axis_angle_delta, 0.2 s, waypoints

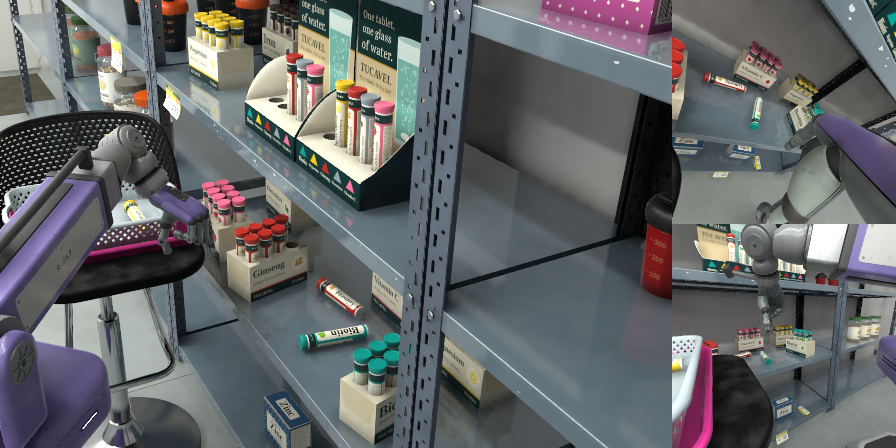R 116 537 242, 2 -8 -100, 98 21 0, 45, tips 15 4 122, 15 91 122, 6 36 87, -9 31 79, -18 33 71. Camera 739 -678 982, -24 86 -45, 96 28 2

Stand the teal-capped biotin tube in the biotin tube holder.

position: 1.6 0.6 -1.4; rotation: -0.29 -0.11 0.95 10.0; gripper: 3.4; thumb: 0.0 0.8 0.0; index: 0.0 -0.8 0.1; middle: 0.0 0.0 -0.1; ring: 0.0 0.0 -0.2; little: 0.1 0.0 -0.1
